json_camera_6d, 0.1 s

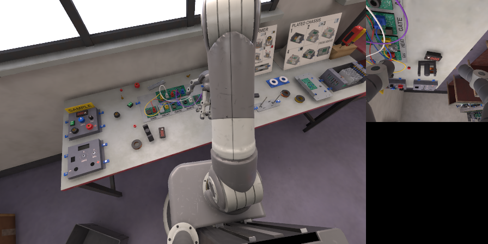R 58 -114 849, -51 62 60, 40 78 -47, 98, tips 0 -62 176, 30 125 157, 0 59 178, -30 125 156. Base. Camera 852, 0 -50 -87
{"arm": {"position": [0.058, -0.114, 0.849], "rotation": [0.760, -0.002, 0.650, 0.404, 0.785, -0.470], "gripper": 0.098, "thumb": [0.000, -0.062, 0.176], "index": [0.030, 0.125, 0.157], "middle": [0.000, 0.059, 0.178], "ring": [-0.030, 0.125, 0.156]}, "base": [0.000, 0.000, 0.000]}

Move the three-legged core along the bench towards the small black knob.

{"arm": {"position": [0.013, -0.089, 0.834], "rotation": [0.783, -0.065, 0.618, 0.427, 0.779, -0.459], "gripper": 0.098, "thumb": [0.000, -0.062, 0.176], "index": [0.030, 0.124, 0.157], "middle": [0.000, 0.059, 0.178], "ring": [-0.030, 0.126, 0.156]}, "base": [0.000, 0.000, 0.000]}
